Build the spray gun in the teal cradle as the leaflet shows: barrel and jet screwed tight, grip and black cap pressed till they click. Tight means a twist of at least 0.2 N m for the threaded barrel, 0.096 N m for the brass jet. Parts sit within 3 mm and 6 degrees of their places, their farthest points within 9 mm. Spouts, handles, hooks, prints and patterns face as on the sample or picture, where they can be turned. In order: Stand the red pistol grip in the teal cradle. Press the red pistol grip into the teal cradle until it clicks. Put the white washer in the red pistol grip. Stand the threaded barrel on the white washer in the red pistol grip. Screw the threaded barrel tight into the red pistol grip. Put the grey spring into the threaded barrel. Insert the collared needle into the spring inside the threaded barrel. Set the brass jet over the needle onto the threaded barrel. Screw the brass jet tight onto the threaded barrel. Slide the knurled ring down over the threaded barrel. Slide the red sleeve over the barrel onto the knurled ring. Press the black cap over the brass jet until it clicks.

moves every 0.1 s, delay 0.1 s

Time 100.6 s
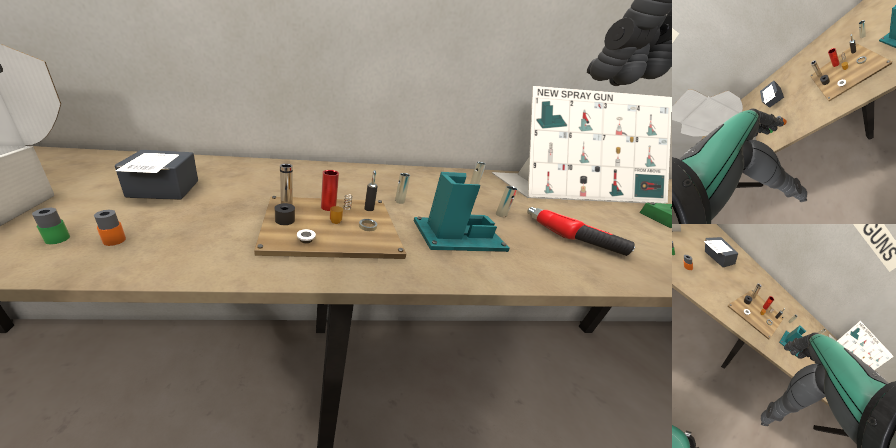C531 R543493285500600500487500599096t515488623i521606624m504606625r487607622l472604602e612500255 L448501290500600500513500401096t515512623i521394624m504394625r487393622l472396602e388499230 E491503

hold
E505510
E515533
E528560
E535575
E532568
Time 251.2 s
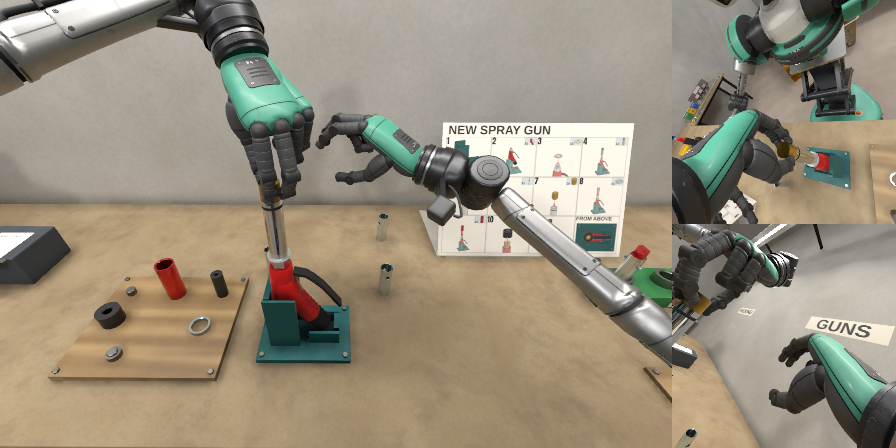C537 R501546364425550543457413525045t515517624i523577625m506577625r490540566l478539559e594568274 L483539328501600501443500582017t515469623i524437626m505438624r490458556l478459551e423514289 E500522

Lt500501500i500499500m500499500
Lt500501500i499498500m499499500
Lt500502500i499498500m500498500
L500501499t500502500i500498500m500498500
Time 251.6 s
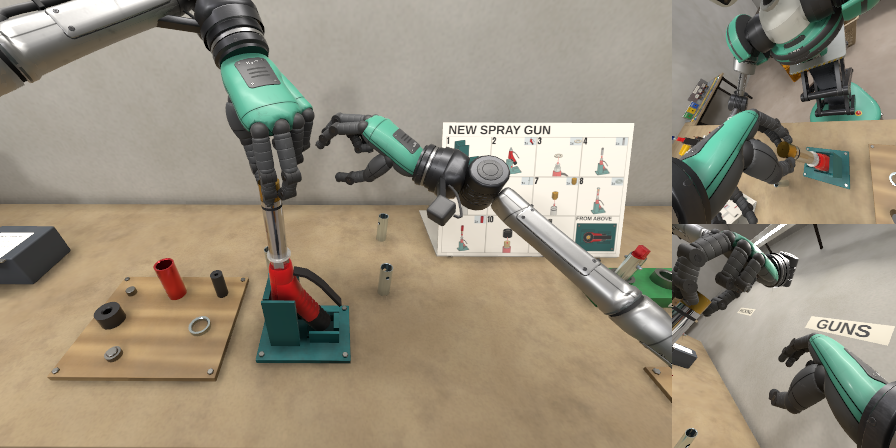C537 R501547364425550543457413525045t515517624i523577625m506577625r490540566l478539559e594568273 L483539328500600501443500582021t515471624i524435626m505436624r490458556l478459551e423514289 E500522

Lt500504500i500496500m500496500
Lt500502500
Lt500503500i500496499r500502503l501502502
Li500498500m501498501r500502506l500502505
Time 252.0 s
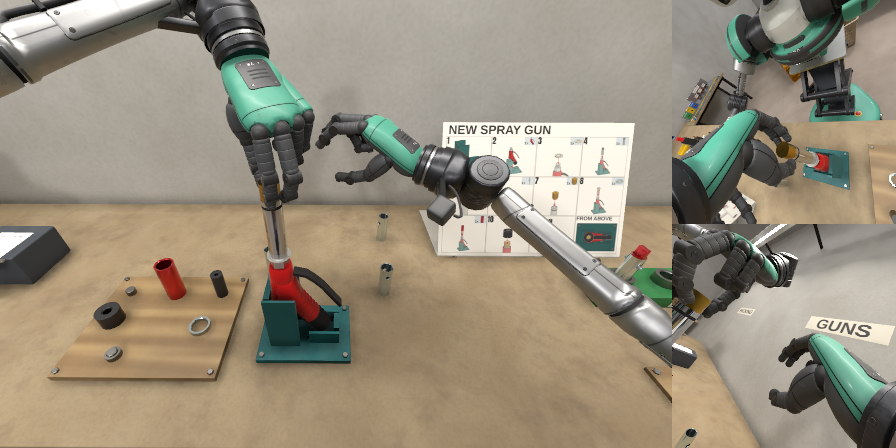C537 R501546364425550543457413525045t515517624i523577625m506577625r490540566l478539559e594568273 L483539328500600500443500582027t514474623i524431625m505432624r490458556l478459551e423514289 E500522

L500499500500498500500t501502501i500499500r500502506
L501499500500488500500r500500503
L501499501500475500500i500501500r500500502l501500502
L499500500500461500500r500500502e464499483
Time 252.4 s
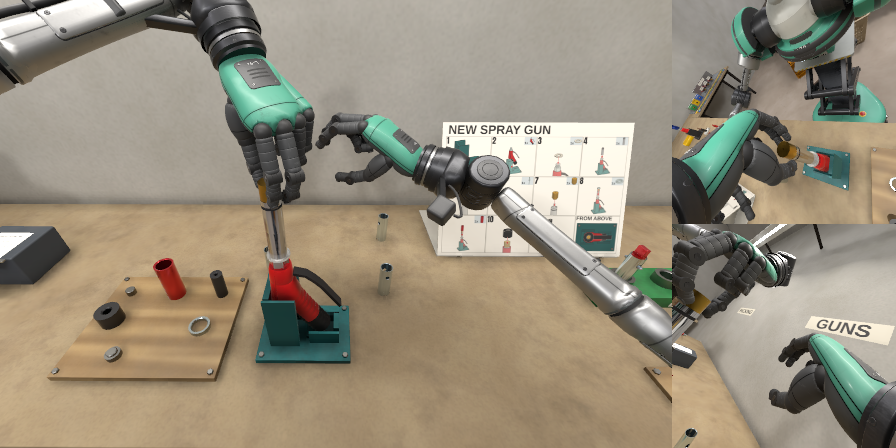C537 R501546364425550543457413525045t515517624i523577625m506577625r490540566l478539559e594568273 L483539328500600500430500571031t515476624i524430625m506431625r490460562l478461556e419514287 E500522

L498500500500452500500l501500502
L498499500500448499500r500500502l500500502
L499499500500447499500r500500502e462494470
L499498500501447499500r500500502l500500502
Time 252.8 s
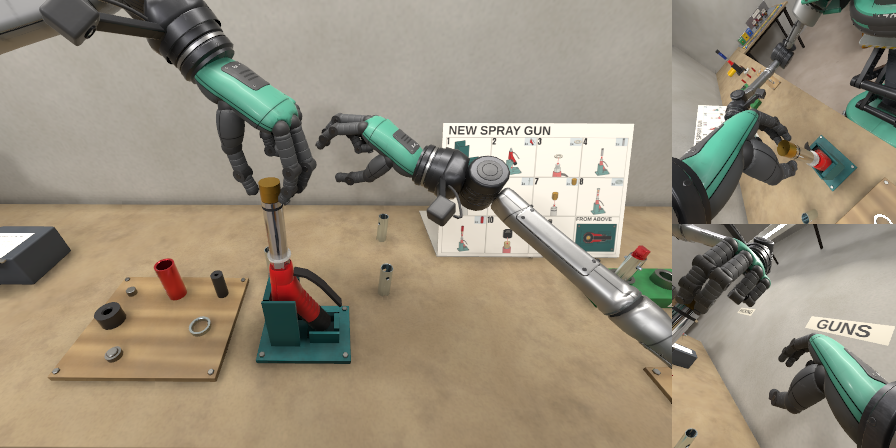C537 R502547364425550543457413525045t515517624i523577625m506577625r490540566l478539559e594568273 L483539329499600500400499499030t515476624i524430625m506431625r490460565l479461558e402513277 E500522

L500498499501447500500e475484470
L500499498501447499500
L500499498500447499500e491478478
L500498499500447499500
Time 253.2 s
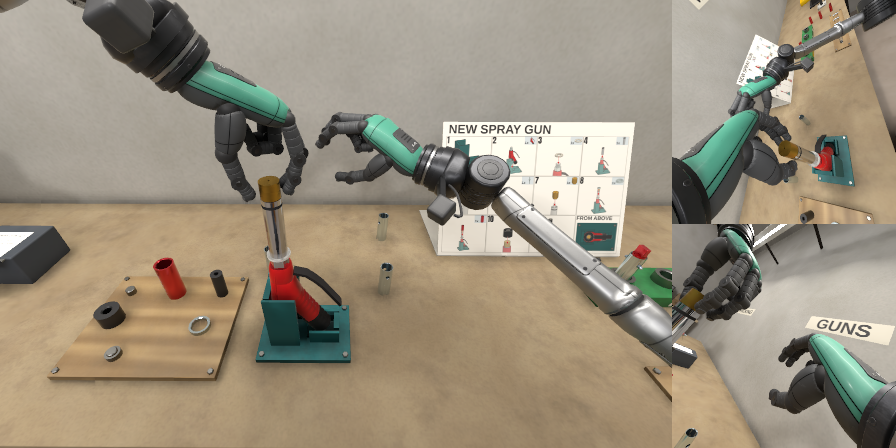C537 R502546364425550543456413525045t515517624i523577625m506577625r490540566l478539559e594568273 L482539328500600500422500438030t515476624i524430625m506431625r490460566l479461559e395506267 E500522

L501498499500448500500e511470491
L501499499500448500500
L501499499500447500500e529467502
L501499499500446500500
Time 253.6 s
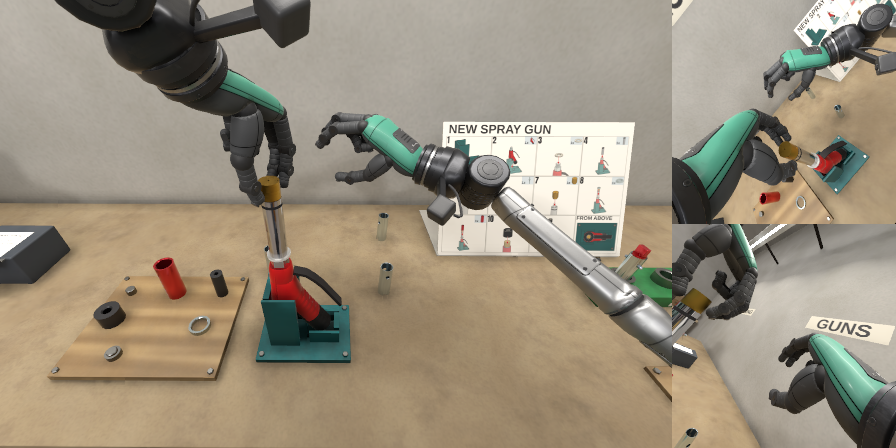C537 R501546364425550543457413525045t515517624i523577625m506577625r490540566l478539559e594568273 L482539328501600500485500401030t515476624i524430625m506431625r490460566l479461560e401493264 E500522

L501499499500446501500e541477515
L501500499500447501500
L502500499499447500500
L502500499499447500500e551485513
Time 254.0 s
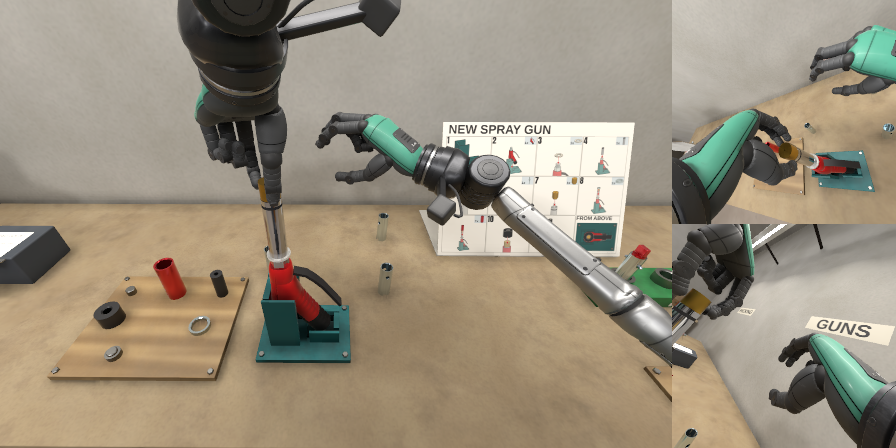C537 R501546364425550543457413525045t515517624i523577625m506577625r490540566l478539559e594568273 L483539328501600501565499424030t515476624i524430625m506431625r490460566l479461560e418485270 E500522

L502500498499447501500
L501499498499447501500e548496512
L501501498499448500500t500497500i500503500m500503500
L501500500499455500500t500495500i500505500m500505500
